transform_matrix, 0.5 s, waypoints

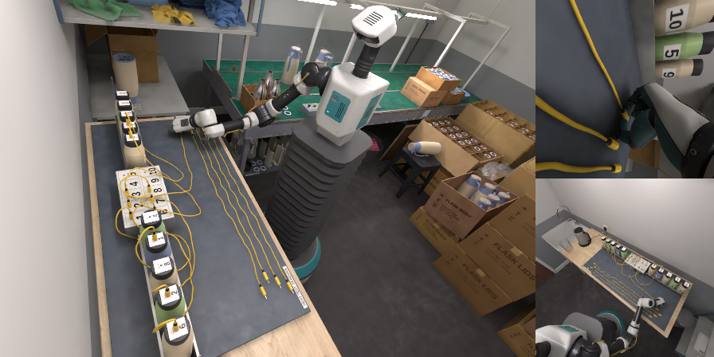R 435 -571 14, -27 -58 -76, 90 -43 1, 9, tips 17 30 106, 18 64 107, 7 44 74, -10 40 66, -21 40 59. Base. Camera 1065 404 870, -62 -39 -68, -68 70 21
matrix: 0.331 0.903 -0.273 0.435 0.689 -0.429 -0.585 -0.571 -0.645 0.005 -0.764 0.014; gripper: 0.009; thumb: 0.017 0.030 0.106; index: 0.018 0.064 0.107; middle: 0.007 0.044 0.074; ring: -0.010 0.040 0.066; little: -0.021 0.040 0.059
base: 0.000 0.000 0.000

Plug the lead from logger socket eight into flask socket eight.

matrix: 0.327 0.903 -0.278 0.432 0.694 -0.429 -0.579 -0.570 -0.642 -0.004 -0.767 0.002; gripper: 0.006; thumb: 0.018 0.034 0.106; index: 0.018 0.061 0.108; middle: 0.007 0.044 0.073; ring: -0.010 0.041 0.066
